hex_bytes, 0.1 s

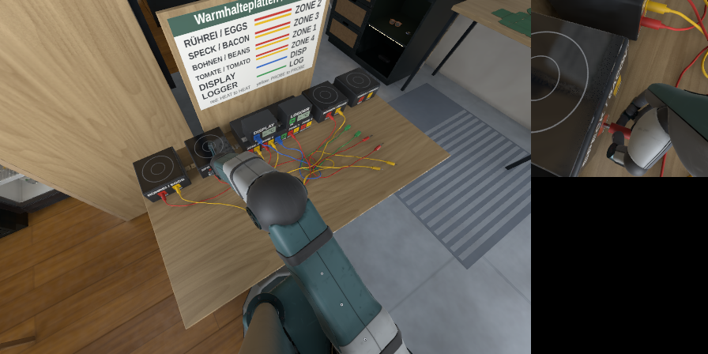R -219 750 411, -75 65 12, 65 69 33, 1, tips 16 35 106, 18 57 108, 6 45 63. Base. Head 55 62. Camera 1579, 0 88 47, 100 0 0

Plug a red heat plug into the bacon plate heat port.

81B7FE80E800800800FFF800800800800800800800800800800800800800800
